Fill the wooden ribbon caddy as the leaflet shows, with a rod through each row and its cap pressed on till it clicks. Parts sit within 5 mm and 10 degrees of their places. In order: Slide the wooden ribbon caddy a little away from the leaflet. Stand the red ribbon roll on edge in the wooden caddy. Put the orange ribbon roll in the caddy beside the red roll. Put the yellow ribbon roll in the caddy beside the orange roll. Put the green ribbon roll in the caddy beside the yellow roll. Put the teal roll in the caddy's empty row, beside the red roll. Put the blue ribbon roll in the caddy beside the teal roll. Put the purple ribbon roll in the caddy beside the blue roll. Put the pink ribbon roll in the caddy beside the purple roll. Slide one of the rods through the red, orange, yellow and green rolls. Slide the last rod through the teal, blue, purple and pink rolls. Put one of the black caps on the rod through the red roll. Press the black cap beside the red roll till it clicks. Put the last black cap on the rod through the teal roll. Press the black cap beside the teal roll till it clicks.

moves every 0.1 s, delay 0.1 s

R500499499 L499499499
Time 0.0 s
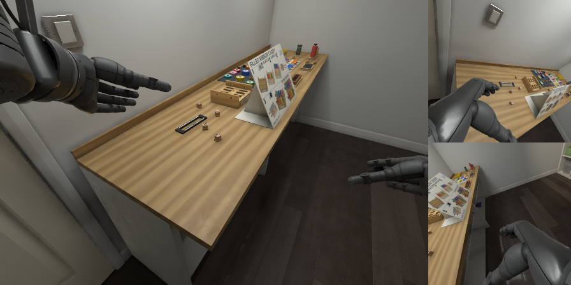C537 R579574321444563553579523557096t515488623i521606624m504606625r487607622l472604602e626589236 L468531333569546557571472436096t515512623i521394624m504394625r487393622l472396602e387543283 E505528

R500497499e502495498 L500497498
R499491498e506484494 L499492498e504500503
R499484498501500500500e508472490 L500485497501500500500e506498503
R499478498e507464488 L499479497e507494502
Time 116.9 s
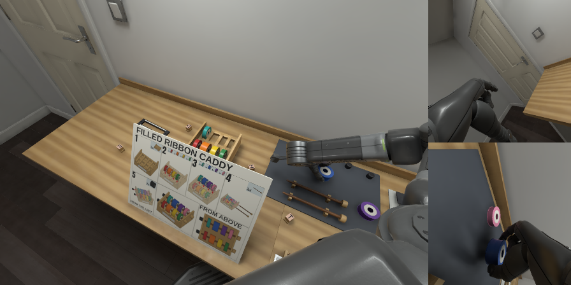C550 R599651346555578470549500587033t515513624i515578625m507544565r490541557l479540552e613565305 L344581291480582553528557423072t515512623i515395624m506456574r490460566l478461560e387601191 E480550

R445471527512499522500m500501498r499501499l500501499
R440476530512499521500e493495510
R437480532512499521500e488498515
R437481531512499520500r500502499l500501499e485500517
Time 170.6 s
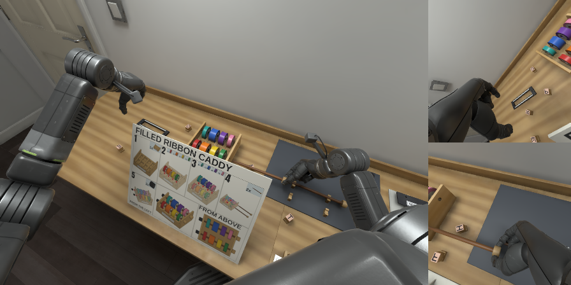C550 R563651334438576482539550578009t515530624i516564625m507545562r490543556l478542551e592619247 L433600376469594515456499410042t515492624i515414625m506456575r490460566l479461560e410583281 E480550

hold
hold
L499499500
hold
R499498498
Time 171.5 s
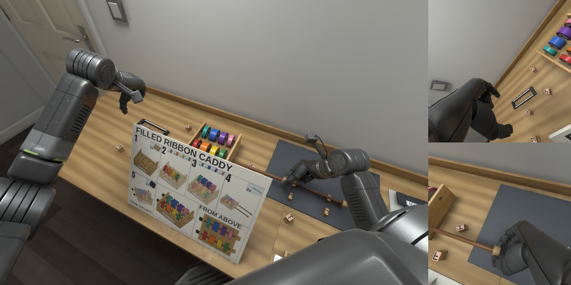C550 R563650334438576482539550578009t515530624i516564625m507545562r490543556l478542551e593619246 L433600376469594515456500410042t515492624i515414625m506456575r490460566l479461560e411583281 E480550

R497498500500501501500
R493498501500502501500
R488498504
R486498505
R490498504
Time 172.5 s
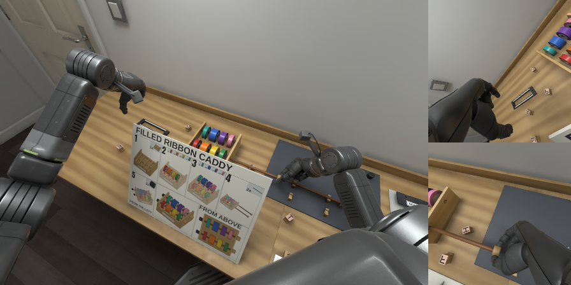C550 R559650336437576483539551577009t515531624i516564625m507545562r490543556l478542551e591620249 L433600376469594515456500410042t515492624i515414625m506456575r490460566l479461560e411583281 E480550

R486499505
R475499510
R469499514500500499500
R463499517
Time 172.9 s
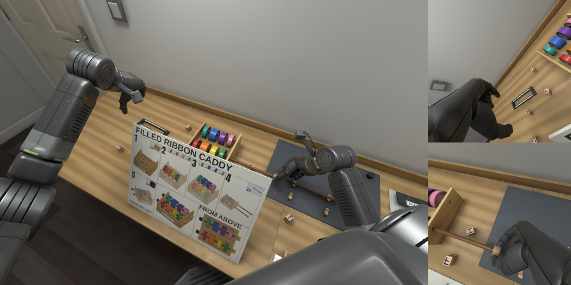C550 R553650338437576483539550577009t515531624i516564625m507545562r490543556l478542551e588622253 L433600376469594515456500410042t515492624i515414625m506456575r490460566l479461560e411583281 E480550

R461499519
R459499519
R459499519
R461498518
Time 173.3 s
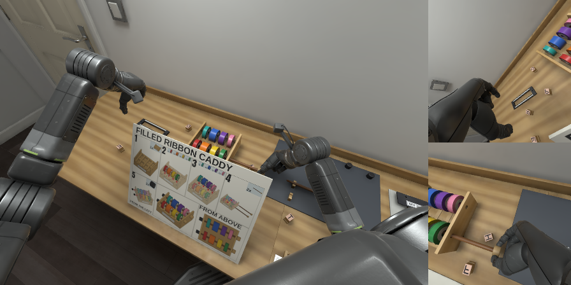C550 R539650345437576483540550577009t515531624i516564625m507545562r490543556l478542551e580625263 L433600376469594515456500410042t515492624i515414625m506456575r490460566l479461560e411583281 E480550

R464498517
R469498514501500500500
R475498511
R485499506
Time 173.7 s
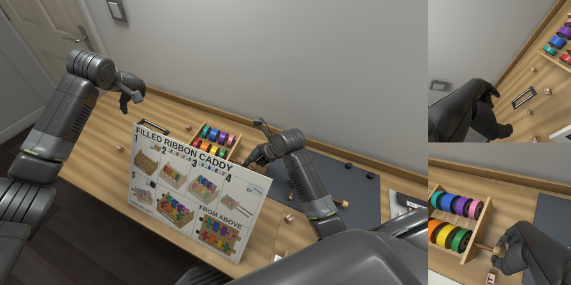C550 R526650351438576483540550577009t515530624i516564625m507545562r490543556l478542551e573626270 L433600376469594515456500410042t515492624i515414625m506456575r490460566l479461560e411583281 E480550

hold
R499499499
hold
hold
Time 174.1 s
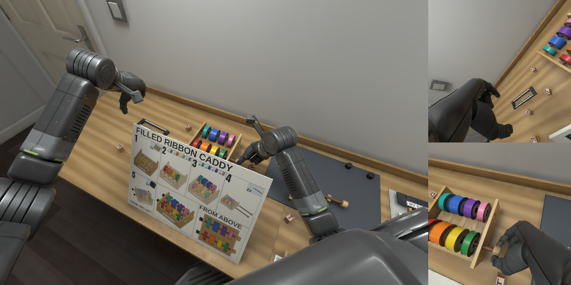C550 R523650353438576483540549577009t516531624i516564625m507545562r490543556l478542551e571626271 L433600376469594515456500410042t515492624i515414625m506456575r490460566l479461560e411583281 E480550

hold
hold
R500499498
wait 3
R498498500499499500500
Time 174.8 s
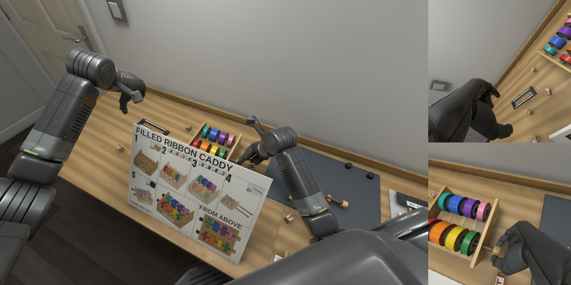C550 R523650352437576483540549577009t516531624i516564625m507545562r490543556l478542551e572627271 L433600376469594515456500410042t515492624i515414625m506456575r490460566l479461560e411583281 E480550

hold
R498498500
R499498499500499500500
R496498501
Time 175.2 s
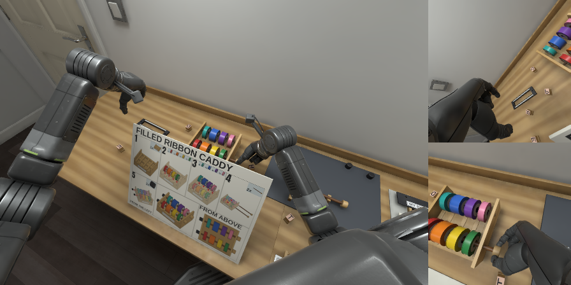C550 R523650353438576482539550577009t516531624i516564625m507545562r490543556l478542551e571626272 L433600376469594515456500410042t515492624i515414625m506456575r490460566l479461560e411583281 E480550

R494498502
R494499502
hold
hold
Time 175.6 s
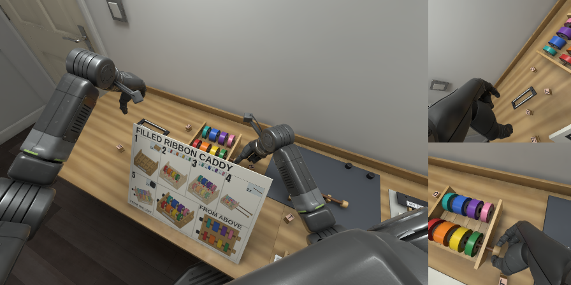C550 R521650354438576482538550578009t516531624i516564625m507545562r490543556l478542551e570626273 L433600376469594515456500410042t515492624i515414625m506456575r490460566l479461560e411583281 E480550

hold
R493499502
R487499505
R487498505
hold
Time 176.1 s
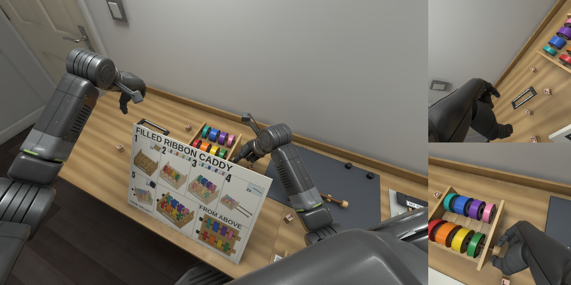C550 R518650355438576481538550578009t516531624i516564625m507545562r490543556l478542551e568626275 L433600376469594515456500410042t515492624i515414625m506456575r490460566l479461560e411583281 E480550

hold
hold
hold
hold
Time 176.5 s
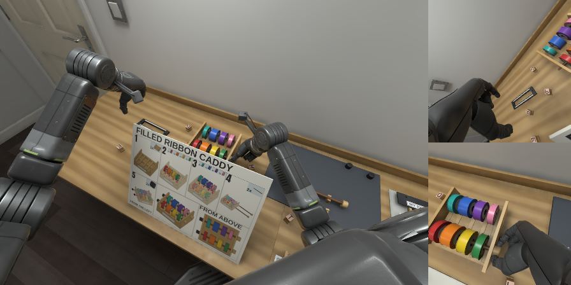C550 R518650355438576482538550578009t516531624i516564625m507545562r490543556l478542551e568626275 L433600376469594515456500410042t515492624i515414625m506456575r490460566l479461560e411583281 E480550

R500499499t501508498i501494498
R500500499t500499500i500499500
Ri500501500
Rt500498500i500501500
Rt500498500i500502500
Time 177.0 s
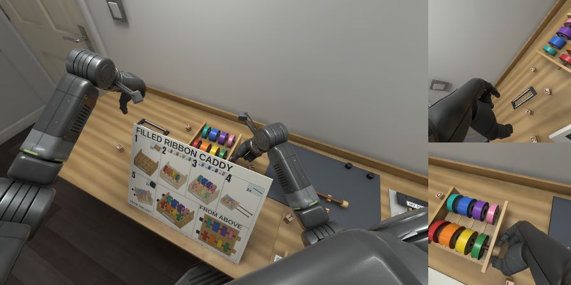C550 R518650355438576482538550578012t515528624i516566625m507545562r490543556l478542551e568626275 L433600376469594515456500410042t515492624i515414625m506456575r490460566l479461560e411583281 E480550

Rt500497500i500502500
Rt500494500i500506500m500499504r500499504l500500502
Ri500505500m500498507l500499503
Rt500496500m500498508r500498507l501498506
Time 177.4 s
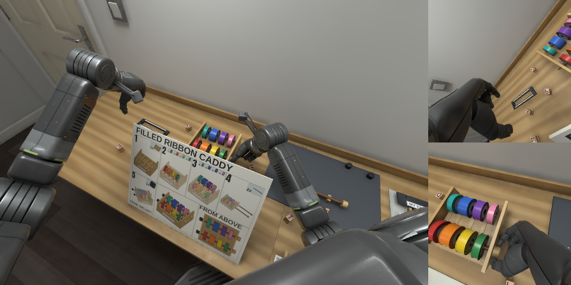C550 R518650355438576482538550578020t515523624i515571625m507543568r490542559l478541553e568626275 L433600376469594515456500410042t515492624i515414625m506456575r490460566l479461560e411583281 E480550

Rm500500506r500500504
Rm499501505r500501503l500500503
R500498498r500500502l500500502
hold
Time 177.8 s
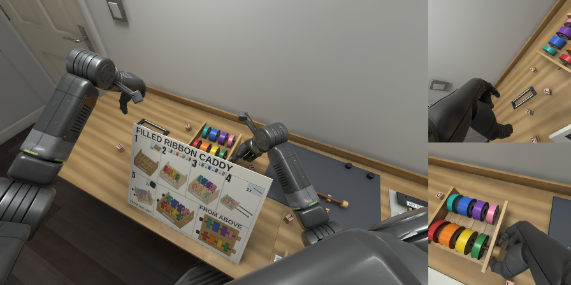C550 R518650355438576482538550578021t515522624i516572625m506544573r490542563l478540557e568626275 L433600376469594515456500410042t515492624i515414625m506456575r490460566l479461560e411583281 E480550

R501498498m500500501l501499502
R505492497r500499501
R511482494
R523473489501500500500r500499501
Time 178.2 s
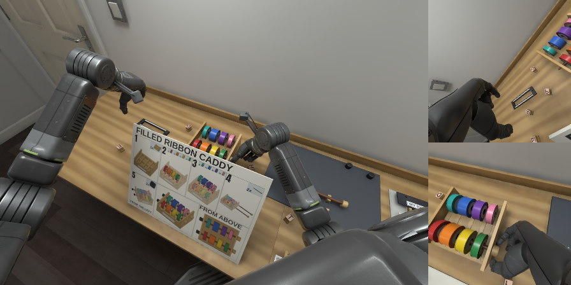C550 R520648354438576482538550578021t515522624i516572625m506544574r490541565l479539559e569626275 L433600376469594515456500410042t515492624i515414625m506456575r490460566l479461560e411583281 E480550

R537469483503499499500
R551474478505498499500r500500501
R561486475506498498500
R565498474505499498500
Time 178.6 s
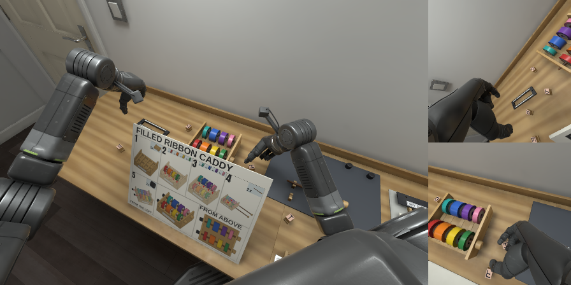C550 R537639348439578485538545581021t515522624i516572625m506544574r490540566l479539559e581624267 L433600376469594515456500410042t515492624i515414625m506456575r490460566l479461560e411583281 E480550

R568504473505499497500
R567506472506500497500
R567505471506500496500
R566504470506500496500
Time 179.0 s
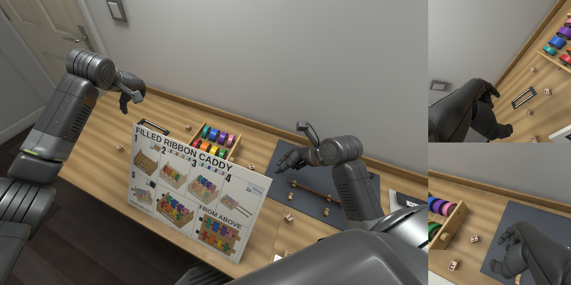C550 R562641338442581491539538584021t515522624i516572625m506544574r490540566l479539560e592620248 L433600376469594515456500410042t515492624i515414625m506456575r490460566l479461560e411583281 E480550

R566501469506500495500
R565500468506501495500
R565499467507502495500
R564500467507502495500
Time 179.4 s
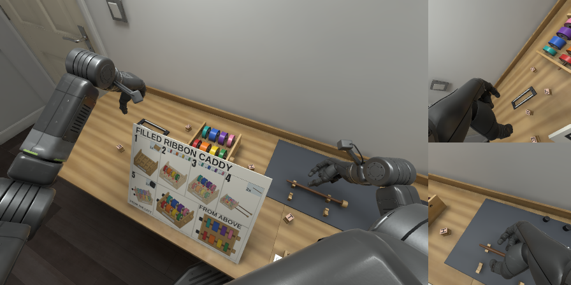C550 R590642326447585499542527587021t515522624i516572625m506544574r490540566l479539560e596613231 L433600376469594515456500410042t515492624i515414625m506456575r490460566l479461560e410583281 E480550

R563501466507501495500
R555506470506501495500
R542513477506502496500
R524515486505502497500
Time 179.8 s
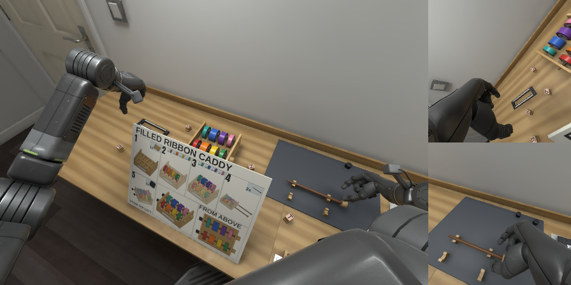C550 R608644317452587506545518588021t515522624i516572625m506544574r490540566l479539560e595609219 L433600376469594515456500410042t515492624i515414625m506456575r490460566l479461560e410583281 E480550

hold
hold
hold
hold
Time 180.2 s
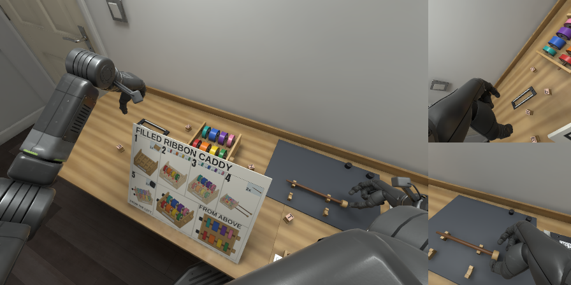C550 R611647315453588509546516587021t515522624i516572625m506544574r490540566l479539560e593609217 L433600376469594515456500410042t515492624i515414625m506456575r490460566l479461560e410583281 E480550

R499499500
R499499501
hold
hold
hold
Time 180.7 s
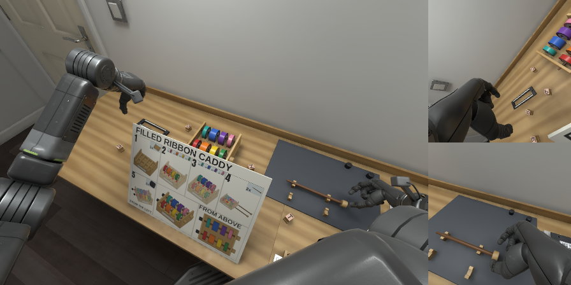C550 R611647315453588509546516587021t515522624i516572625m506544574r490540566l479539560e593609218 L433600376469594515456500410042t515492624i515414625m506456575r490460566l479461560e410583281 E480550

R498507501
R498515501
R499522500
R500521500
R499517500
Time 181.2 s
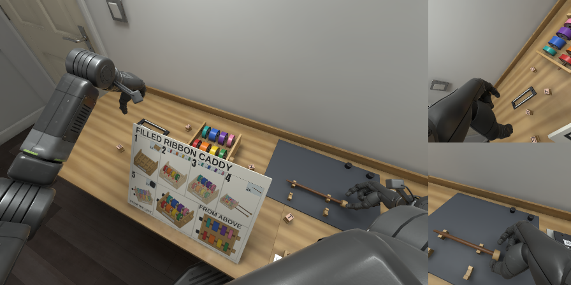C550 R611652315453588509546516588021t515522624i516572625m506544574r490540566l479539560e592611219 L433600376469594515456500410042t515492624i515414625m506456575r490460566l479461560e410583281 E480550

R499512500t500502500i500498500
R499507499t500504500i500496500
R499504500t500504500
R499501500t499504500i499496500
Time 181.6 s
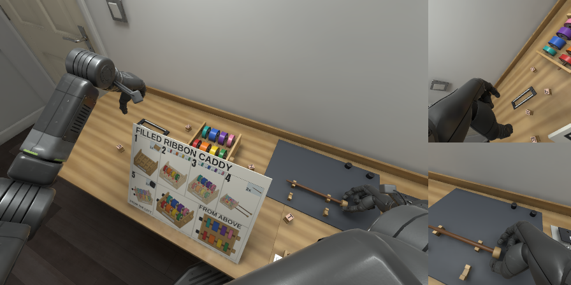C550 R611657315453588509546516587018t515524624i516570625m506544574r490540566l479539560e590612219 L433600376469594515456500410042t515492624i515414625m506456575r490460566l479461560e410583281 E480550

Rt499503500i499496500
Rt500503500i500496500
Rt500504500i500495500
Ri500495500
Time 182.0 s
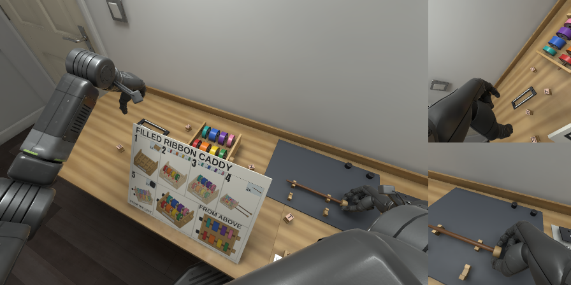C550 R611658316453588509546516587012t515528624i515566625m506544574r490540566l479539560e590612219 L433600376469594515456500410042t515492624i515414625m506456575r490460566l479461560e410583281 E480550

Rt501500500i500499500
Rt501505498i501494498m500500499r500500499l500500499
R499492500t501512496i502489496m500500497r500500497l500500497e500501501
R499480500t501516495i502486495l501500497
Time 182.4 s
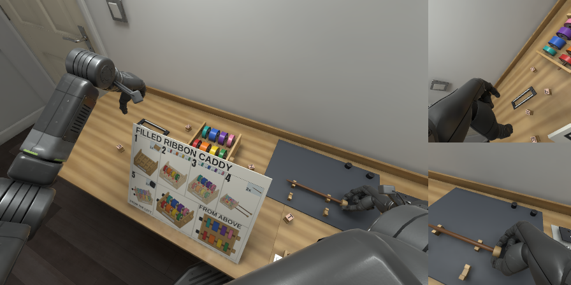C550 R611658316453588509546516587010t515529624i515564625m506544574r490540566l479539559e590612219 L433600376469594515456500410042t515492624i515414625m506456575r490460566l479461560e410583281 E480550

R492470507t501515496m500500497r500500497
R480466519499499501500m500500497r500500497l501501497
R466474533498498502500m500500497
R456485544498498503500m500500497r500500497l500500498 L499500500
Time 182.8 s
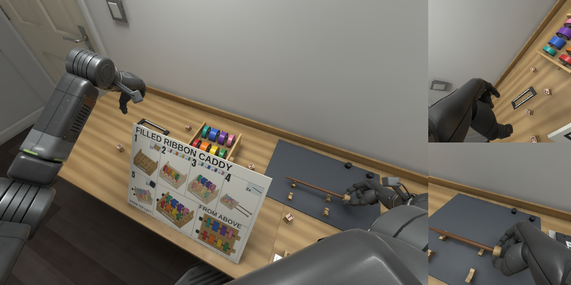C550 R607647320453588508545516588009t515530624i515563625m506544570r490540561l479539555e594612223 L433600376469594515456500410042t515492624i515414625m506456575r490460566l479461560e410583281 E480550

R450495549498498503500m500500497r500501497l500500498
R449499550498499503500
R449500549498499503500m500500497r500501497l500501498
R449502548497500503500
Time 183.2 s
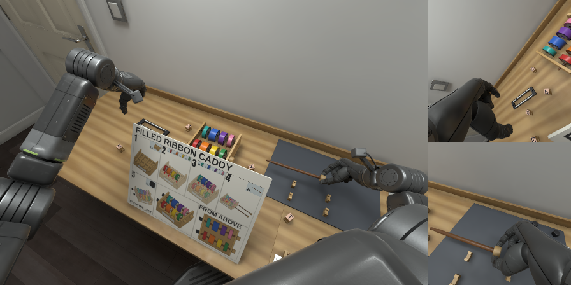C550 R589645337449586504543521588009t515530624i515563625m506544566r490541558l479540553e594617239 L433600376469594515456500410042t515492624i515414625m506456575r490460566l479461560e410583281 E480550

R454506541497500503500m500500497r500501498
R464511530497500502500
R477512517m500501498r499501499l500501499
R489508506
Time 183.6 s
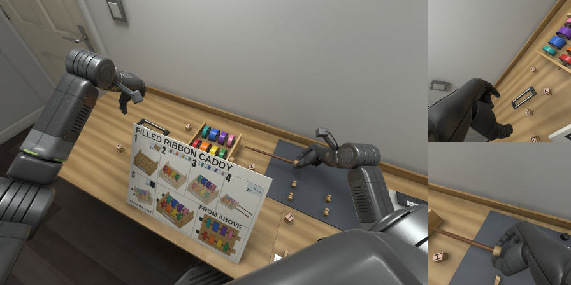C550 R573649351446584500541526587009t515530624i515563625m506544563r490542556l479540552e590621253 L433600376469594515456500410042t515492624i515414625m506456575r490460566l479461560e411583281 E480550

R497502500500501500500
hold
hold
R497499500502501502500
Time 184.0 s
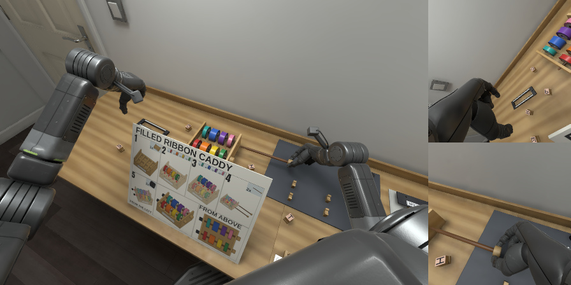C550 R572650352446584500542526587009t515530624i515563625m506545562r489542556l478541551e590621254 L433600376469594515456500410042t515492624i515414625m506456575r490460566l479461560e411583281 E480550

R495500501503501503500
R496500501502501503500
R497499500
R494498502
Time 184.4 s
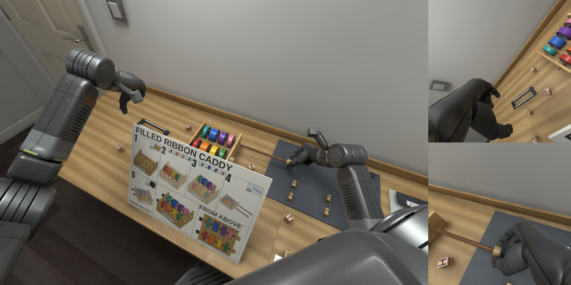C550 R571650353444583503542526587009t515530624i515563625m506545562r489542556l478541551e588622253 L433600376469594515456500410042t515492624i515414625m506456575r490460566l479461560e411583281 E480550

R489498504
R490498504
hold
hold
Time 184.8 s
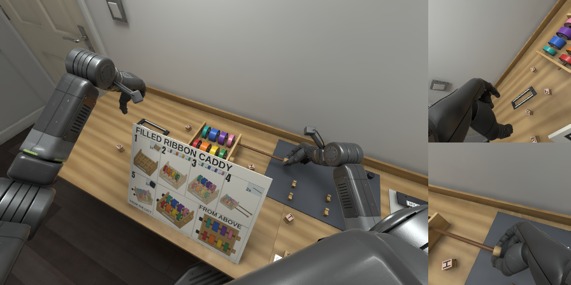C550 R568650354444583503542526587009t515530624i515563625m506545562r489542556l478541551e587623254 L433600376469594515456500410042t515492624i515414625m506456575r490460566l479461560e411583281 E480550

hold
hold
hold
R500499498
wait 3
R493499502
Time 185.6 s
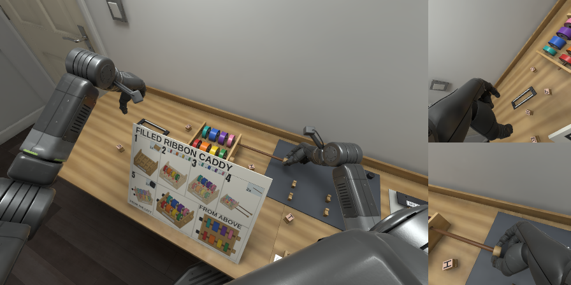C550 R568650354444583503542526587009t515530624i515563625m506545562r489542556l478541551e587623254 L433600376469594515456500410042t515492624i515414625m506456575r490460566l479461560e411583281 E480550

R486499505
R476499510
R469499514
R463498517
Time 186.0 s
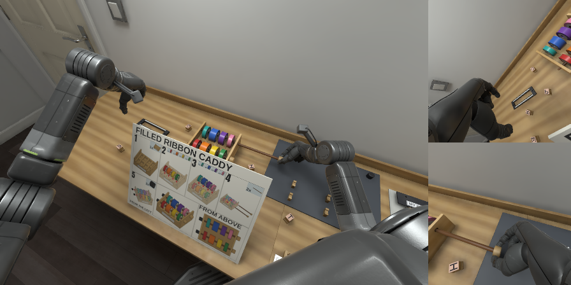C550 R561651357444583503542526587009t515530624i515563625m506545562r489542556l478541551e584624258 L433600376469594515456500410042t515492624i515414625m506456575r490460566l479461560e411583281 E480550

R461498519
R459498519
R459498519
R460498518
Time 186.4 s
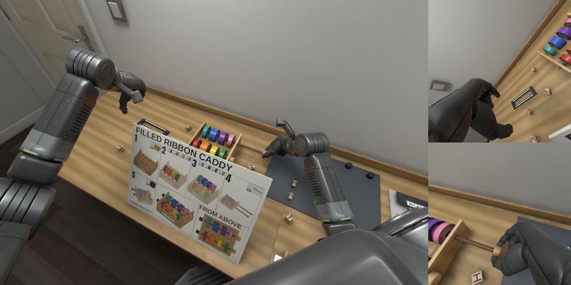C550 R544650366444583503542526587009t515530624i515563625m506545562r489542556l478541551e576626267 L433600376469594515456500410042t515492624i515414625m506456575r490460566l479461560e411583281 E480550

R463498517
R468499514
R474499511
R485499506
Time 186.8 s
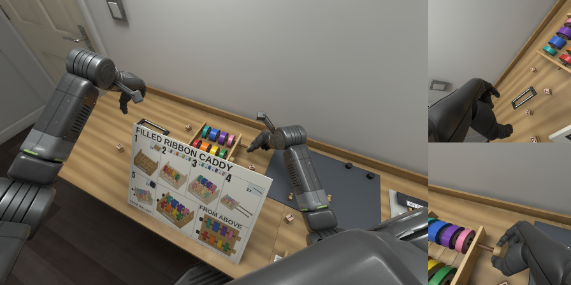C550 R533650371444583503542526587009t515530624i515563625m506545562r489542556l478541551e568627273 L433600376469594515456500410042t515492624i515414625m506456575r490460566l479461560e411583281 E480550

hold
R499498499
hold
hold
